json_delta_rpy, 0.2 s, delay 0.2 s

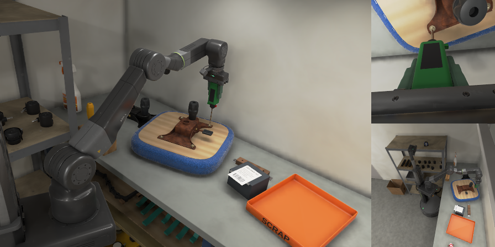R 759 251 1176, 14 6 -99, -38 93 0, 42. Base. Camera -21 -822 1711, 45 76 -47, 88 -46 9

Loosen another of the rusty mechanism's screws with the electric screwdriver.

{"arm": {"position": {"x": -0.2, "y": -0.4, "z": -0.7}, "grip": 0.29}}
